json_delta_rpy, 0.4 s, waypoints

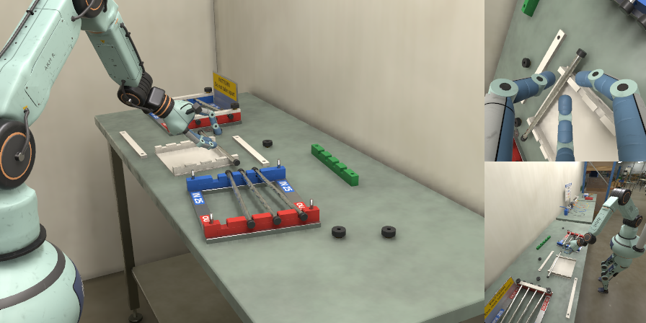R 541 375 96, 76 -6 -65, -65 -1 -76, 28, tips 0 -22 147, 19 11 147, -19 11 146. Base. Camera 4 -1045 623, 37 85 -37, 91 -42 -4

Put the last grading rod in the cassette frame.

{"arm": {"position": {"x": 25.1, "y": 100.2, "z": -10.6}, "rotation": {"roll": 1.8, "pitch": -2.8, "yaw": 1.0}, "thumb": {"thumb_x": 0.0, "thumb_y": -0.1, "thumb_z": 0.0}, "index": {"index_x": 0.8, "index_y": 0.6, "index_z": 0.8}, "middle": {"middle_x": -0.2, "middle_y": 0.2, "middle_z": 0.1}}, "base": {"forward": 0.2, "left": 0.2, "turn_left": 0.0}}
